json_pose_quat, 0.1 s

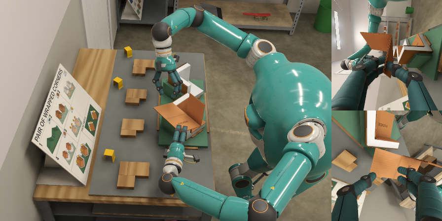R 490 -96 267, -8 42 -90, -71 62 35, 47, tips 0 -32 146, 12 32 147, -12 32 147. L 461 65 222, -35 -94 0, 0 0 -100, 0, tips 0 6 144, 12 -7 146, -12 -7 146. Base. Camera 687 930 1228, -13 -69 -71, -99 15 4
{"right": {"position": [0.490, -0.096, 0.267], "rotation": [0.046, -0.383, 0.898, 0.214], "gripper": 0.047, "thumb": [0.000, -0.032, 0.146], "index": [0.012, 0.032, 0.147], "middle": [-0.012, 0.032, 0.147]}, "left": {"position": [0.461, 0.065, 0.222], "rotation": [0.124, -0.124, -0.696, 0.696], "gripper": 0.000, "thumb": [0.000, 0.006, 0.144], "index": [0.012, -0.007, 0.146], "middle": [-0.012, -0.007, 0.146]}, "base": [0.000, 0.000, 0.000]}

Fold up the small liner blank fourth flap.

{"right": {"position": [0.484, -0.110, 0.245], "rotation": [0.030, -0.255, 0.926, 0.276], "gripper": 0.048, "thumb": [0.000, -0.033, 0.146], "middle": [-0.012, 0.033, 0.147]}, "left": {"position": [0.451, 0.058, 0.222], "rotation": [0.125, -0.124, -0.696, 0.696], "thumb": [0.000, -0.022, 0.126], "index": [0.012, 0.019, 0.131], "middle": [-0.012, 0.019, 0.131]}}
